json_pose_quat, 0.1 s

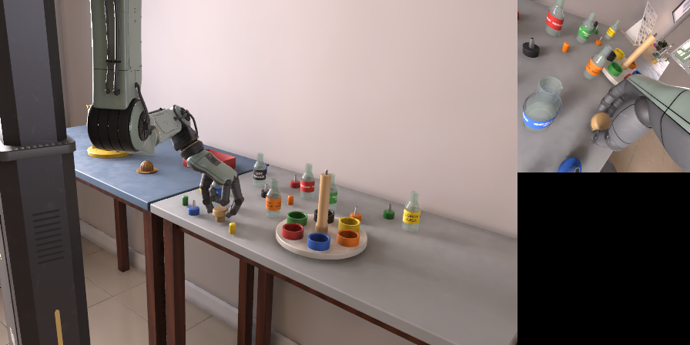R 366 120 36, 0 0 -100, 61 -79 0, 37, tips 20 30 149, 31 85 150, 8 85 150, -13 48 79. Base. Camera -277 -937 561, 56 77 -32, 82 -58 4
{"arm": {"position": [0.366, 0.120, 0.036], "rotation": [0.001, 0.947, 0.321, -0.001], "gripper": 0.037, "thumb": [0.020, 0.030, 0.149], "index": [0.031, 0.085, 0.150], "middle": [0.008, 0.085, 0.150], "ring": [-0.013, 0.048, 0.079]}, "base": [0.000, 0.000, 0.000]}

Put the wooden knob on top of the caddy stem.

{"arm": {"position": [0.366, 0.120, 0.034], "rotation": [0.001, 0.947, 0.320, 0.000], "gripper": 0.020, "thumb": [0.019, 0.031, 0.149], "index": [0.031, 0.080, 0.150], "middle": [0.008, 0.084, 0.150]}}
